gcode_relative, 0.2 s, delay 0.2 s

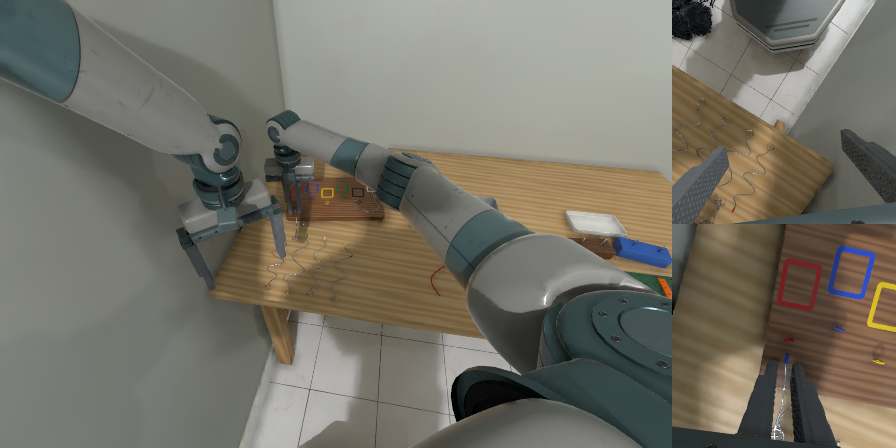R 772 -295 31, 0 0 -100, -47 -88 0, 16. L 515 -85 181, 0 0 -100, 0 100 0, 128. Camera 126 -45 639, 61 -37 -70, -52 -85 0

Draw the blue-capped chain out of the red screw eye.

T1 G91 G1 X0.6 Y-0.1 Z-0.6 A0.0 B0.0 C0.0 S0.0
